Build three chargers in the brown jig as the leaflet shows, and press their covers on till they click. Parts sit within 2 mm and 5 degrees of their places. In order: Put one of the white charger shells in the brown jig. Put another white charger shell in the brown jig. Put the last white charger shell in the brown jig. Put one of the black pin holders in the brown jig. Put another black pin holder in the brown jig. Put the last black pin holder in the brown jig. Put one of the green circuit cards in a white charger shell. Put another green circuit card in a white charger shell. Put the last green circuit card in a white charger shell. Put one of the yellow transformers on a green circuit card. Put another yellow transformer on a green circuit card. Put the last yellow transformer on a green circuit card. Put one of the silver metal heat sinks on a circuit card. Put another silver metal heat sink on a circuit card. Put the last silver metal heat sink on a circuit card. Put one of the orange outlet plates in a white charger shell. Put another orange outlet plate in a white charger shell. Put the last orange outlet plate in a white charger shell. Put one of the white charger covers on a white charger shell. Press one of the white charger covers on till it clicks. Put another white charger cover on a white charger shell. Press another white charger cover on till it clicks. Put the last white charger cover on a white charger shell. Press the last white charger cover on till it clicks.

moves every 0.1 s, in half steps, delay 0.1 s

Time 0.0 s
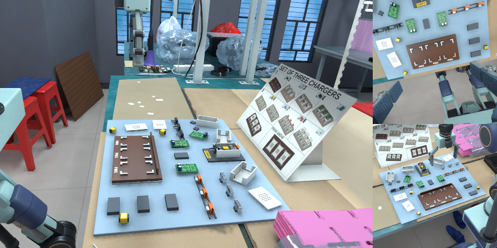C524 R469543440499600500522500403138e401440396

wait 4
B502503500
B506510500
B511518500
B516525500
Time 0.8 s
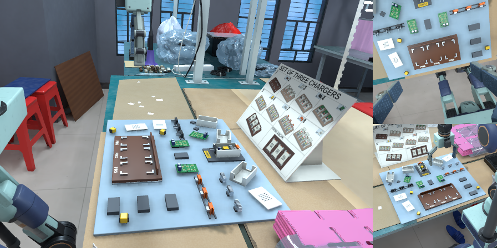C524 R470543444499600500522500403138e403440400

B518529500
B519530500
B517527500
B514522500
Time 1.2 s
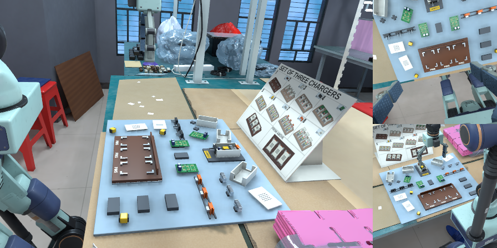C524 R475543459499600500522500403138e408440414

B509514500
hold
hold
hold
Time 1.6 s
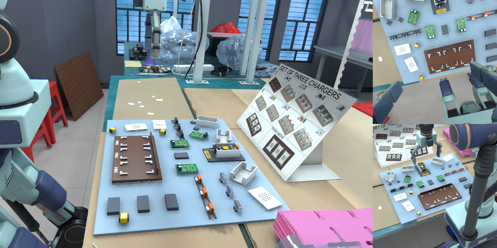C524 R477543462499600500522500403138e409440419

hold
hold
hold
R514510514500502500500
R531520531499504498460
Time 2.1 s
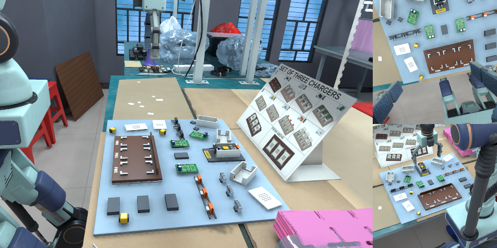C524 R477543462499600500522500403138e411440419

R552534551499508498460
R564544566501510497460
R570552572502512499460
R574554575502516499460
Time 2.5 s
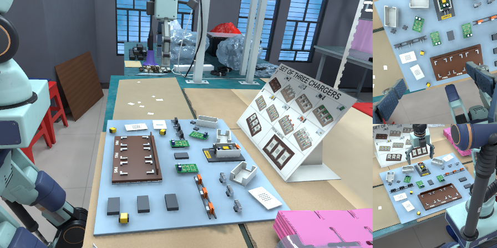C524 R488551474500600499516500401112e426446430

R576556576502518499460
R575558574501518497473
R573560573501518497500
R573564573501518497500
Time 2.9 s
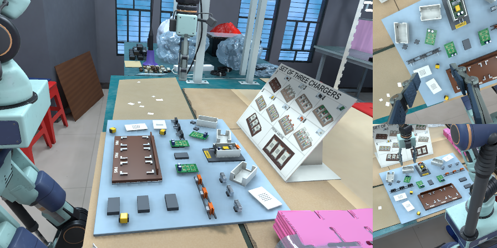C524 R502562488499600499505499400064e439456441

R571568569502518499500
R569570568504518499500
R566576565503516497500
R562582560501516497500
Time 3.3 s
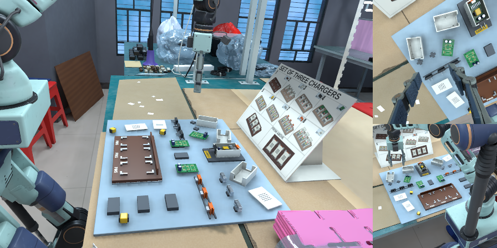C524 R519578506499600500490499401064e457481457

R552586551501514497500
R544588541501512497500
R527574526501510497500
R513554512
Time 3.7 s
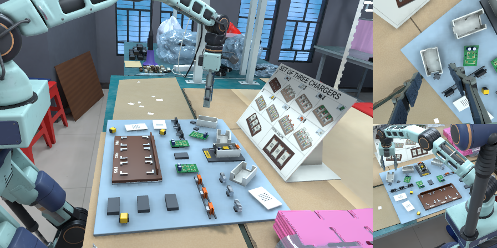C524 R528594515499600499481499402064e463500464

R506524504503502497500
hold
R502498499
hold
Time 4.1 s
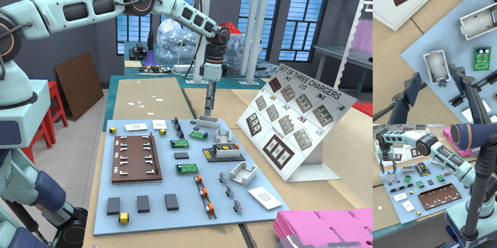C524 R530602517500600500479500402064e464506465

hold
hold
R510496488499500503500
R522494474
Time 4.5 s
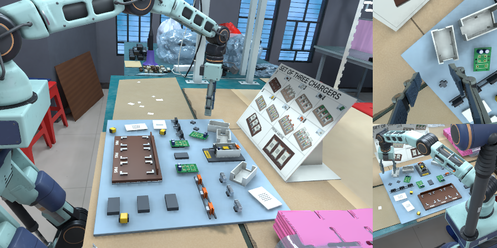C524 R530601517500600500479500402064e464506465

R535496459500502500500
R539498451500504500500
R535506457
R525514469
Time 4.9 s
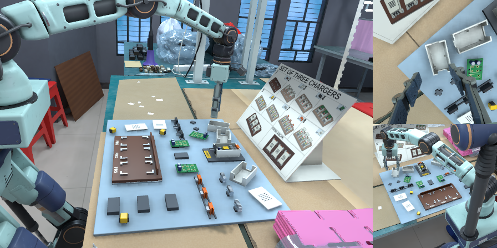C524 R537600509499600500477499403064e468508461

hold
R503502497
hold
hold
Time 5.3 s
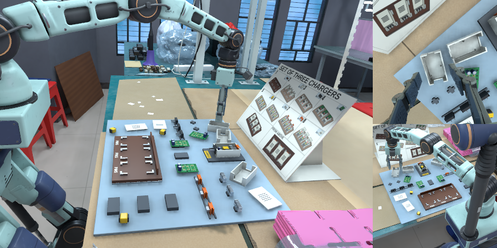C524 R540602505499600500477499403064e470510459

R500514500
R501528502
R501536502
R500532500
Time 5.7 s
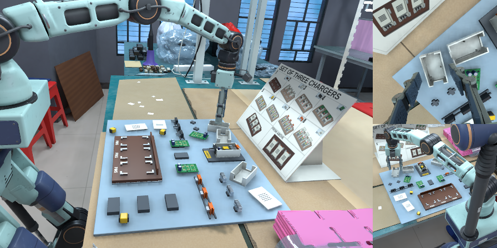C524 R540605505499600499477499403064e470511459

R500524500
R500516500
R502510499
R502504499500502500482
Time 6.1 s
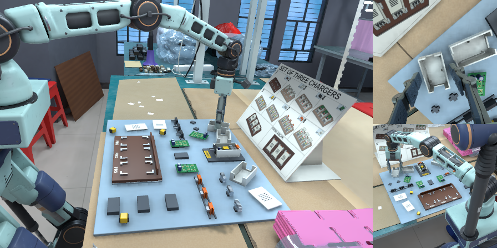C524 R540611505499600499477499403064e471515459

hold
hold
hold
R498496501
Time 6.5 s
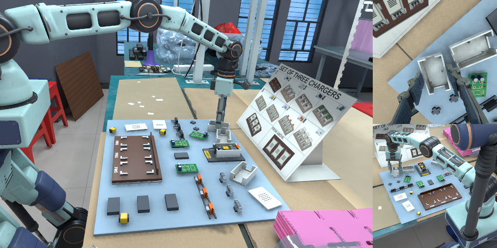C524 R540611505499600499476499403049e471516459

R497480499
R492460497500498500496
R470450484500496500500
R444450470500494500500
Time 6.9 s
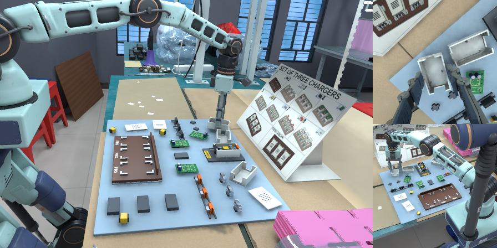C524 R540607505499600499477499403049e470511459

R421464457500490500500
R405486449499486503500
R397500443499484503500
R396500441499482503500
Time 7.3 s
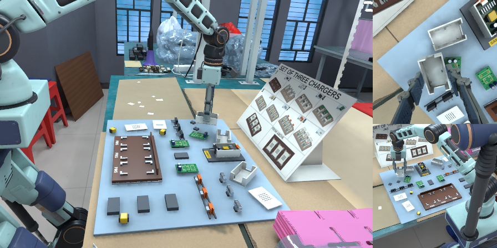C524 R522600494500600500485500401049e459480453

R396500441499480503500
R397502443497478503500
R396502441497478503500
R397500443499480503500
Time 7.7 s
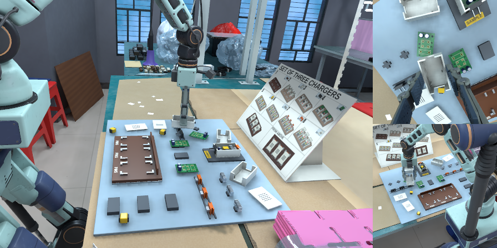C524 R499600482500600500500500400049e449465446

R399500442499482503500
R399500442499482503500
R402504446499484503500
R408506450498486501500
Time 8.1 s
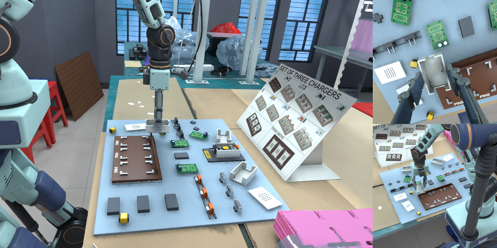C524 R480600471500600500513500401049e442457440

R435516465498492501500
R464528479
R486524492
R495510498
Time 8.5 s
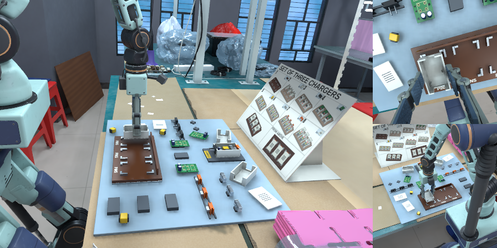C524 R466603462500600500519500402049e437454439

R500500500
hold
hold
hold
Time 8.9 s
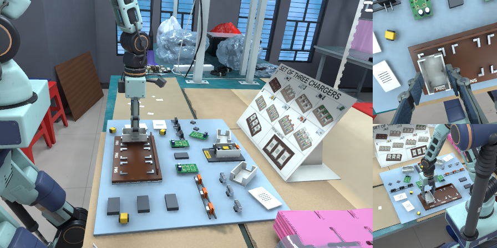C524 R465605462500600499519499402049e438455439

R502504499
R503508497
R503512497
R501512497
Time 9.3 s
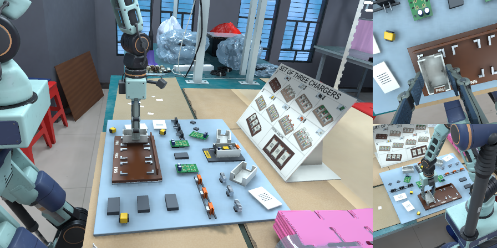C524 R466606462500600499519500402049e440456440

R500512500500502500500
R500508500
R500506500500500500500
R500502500500500500510
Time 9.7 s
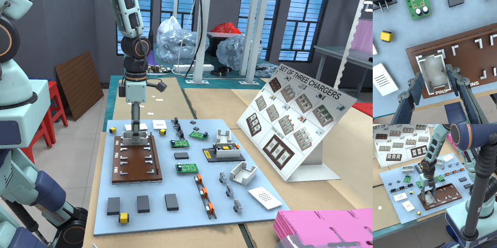C524 R466608462499600499518499402049e441457441

R500502500500500500509
hold
hold
R500496500
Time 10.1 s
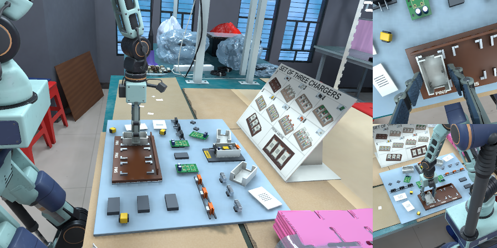C524 R466608462499600499518499402058e441457441

R500478500
R508462503500498500500
R546466513500486500500
R585482521500470500500
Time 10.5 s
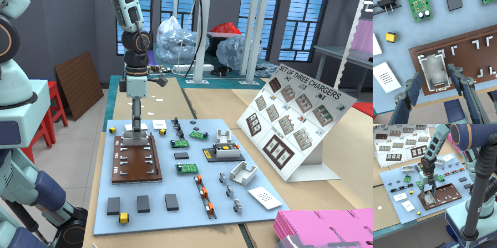C524 R467603462500600499520500402058e438454439

R609494527501456502500
R612498530500448500506
R615500531500442500500
R615500531500438500500
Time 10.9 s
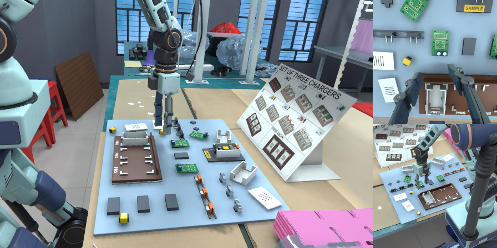C524 R490601468499600499552500415063e448460436

R614500529501436497500
R614500529501434497500
R616500528501436497500
R614500529501440497500
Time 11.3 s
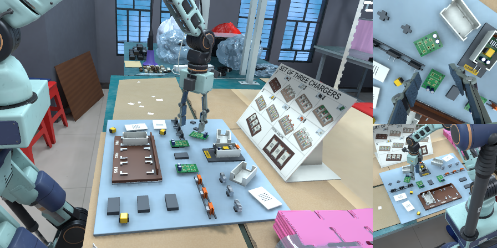C524 R518601476498600499589501454064e466477434

R610500529501446497500
R603500527501456497500
R578504519501470497500
R553506514501480497500
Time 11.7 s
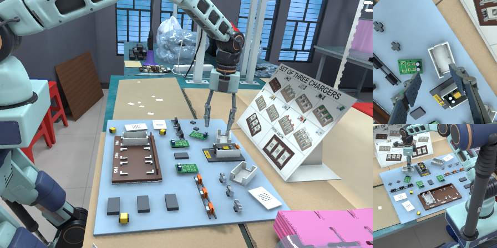C524 R539602481498600499599502486064e476494436

R527504509
R508502503501498497500
hold
hold
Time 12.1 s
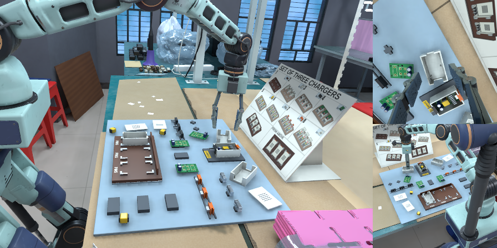C524 R542602482499600499600501490064e477498437

hold
hold
R501514502
R501530502
R501536502500498500500
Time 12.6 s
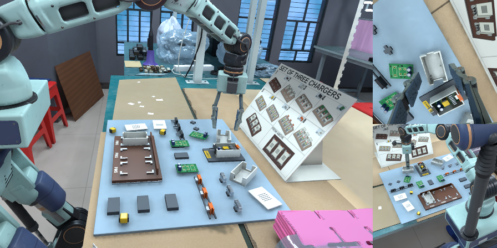C524 R542603483499600499600501490064e477498437

R500532500
R500524500
R500516500
R499510503
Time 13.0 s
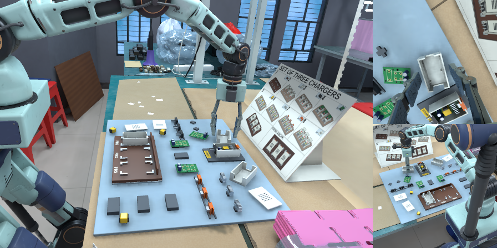C524 R542610483499600499600501491064e478502437

R498504501500500500482
R500502500
hold
hold
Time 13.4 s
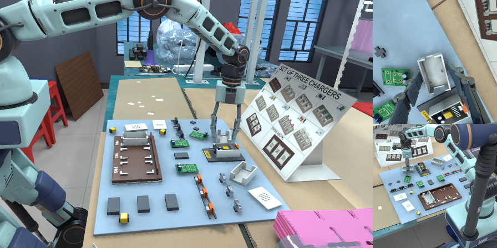C524 R542611483499600499600501491055e478503438

R500496500
R498480501
R492460497500502500496
R470444484500508500500
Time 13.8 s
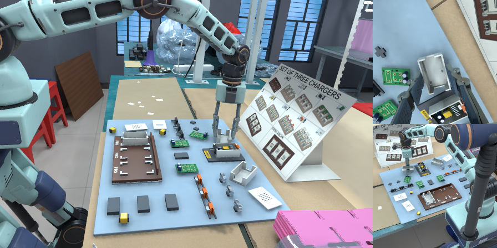C524 R542610483499600499600501491049e478502437

R445440470500514500500
R421458455500528500500
R405484449501542502500
R398498447499554503500
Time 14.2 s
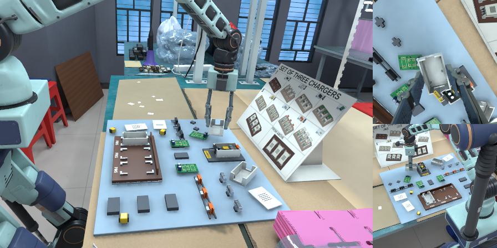C524 R531599477501600500598499479049e471483432

R400500446499558503500
R398500445499562503500
R397500443500564504500
R398500445500564504500
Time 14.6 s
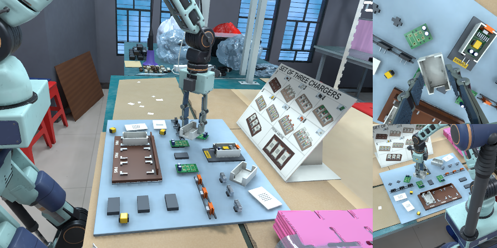C524 R510599464501600500580499440049e459467429

R399500444499562503500
R399500444498558501500
R400502446499554503500
R405508449499544503500
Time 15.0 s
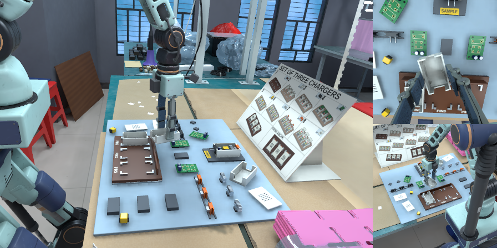C524 R488599452500600500544500410049e446456428

R416516453501534502500
R444526470501520502500
R473532487
R492524497
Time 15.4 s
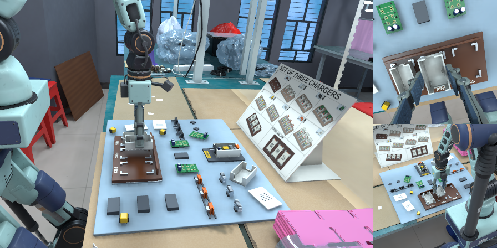C524 R471602443500600500519500402049e440452426

hold
R500500500
hold
hold
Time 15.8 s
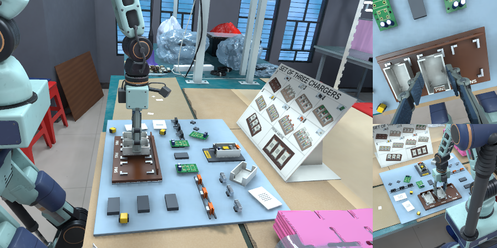C524 R470605442499600500519500402049e442453428

R500504500
R498508501
R498510501
R500512500499500498500
R500510500
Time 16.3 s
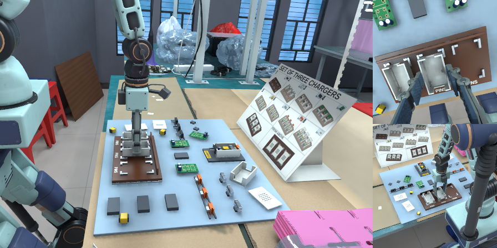C524 R469606442499600500519500402049e443454428

R500508500
hold
R500502500500500500510
R500502500500500500509
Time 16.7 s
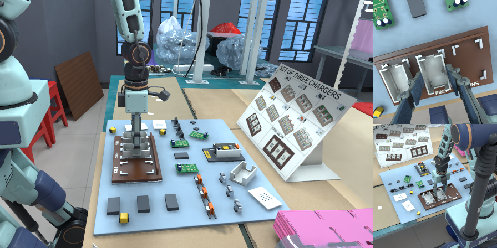C524 R469608442500600500519500402049e444455430

hold
hold
R500496500
R502478499
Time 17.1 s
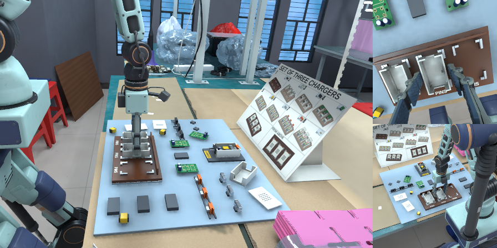C524 R469608442500600499519500402058e444455429

R510460498500498500500
R548464490500490500500
R590482483500482500500
R615496477501476502500
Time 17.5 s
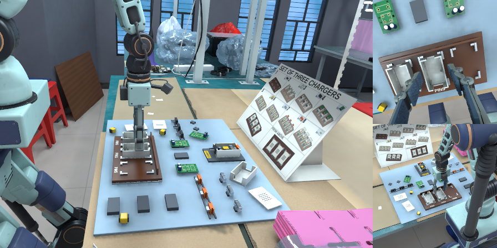C524 R476602441500600500524500403058e443453424

R619498476500470500506
R618500474499466498500
R619500476499462498500e558544463
R619500476499462498500
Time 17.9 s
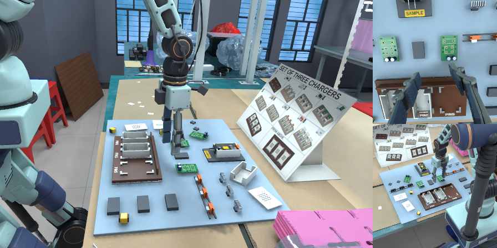C524 R502601436499600500546500411064e456462417

R621500475499462498500
R617500476499464498500
R617500476499466498500
R615500477501468497500
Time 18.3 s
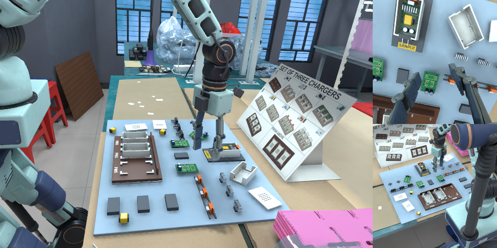C524 R525601432499600499567500426064e465471412

R609502477501474497500
R583504483501482497500
R556506489499488498500
R526504496
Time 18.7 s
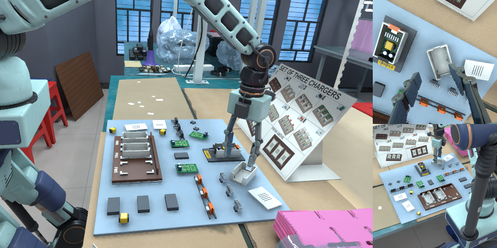C524 R547602427498600500580501440064e476486408

hold
hold
hold
R500514500
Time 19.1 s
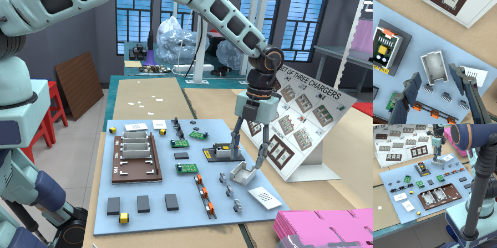C524 R550602427499600499582501442064e477489408

R502528499502500499500
R502534499
R502530499
R500524500
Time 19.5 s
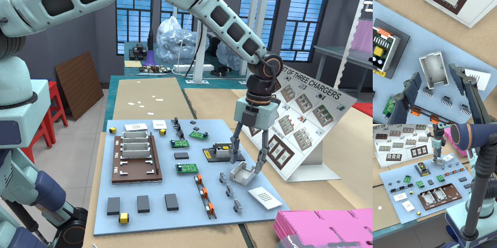C524 R551608427499600500582501442064e479493408

R501516502
R500510500
R500506500500500500482
hold
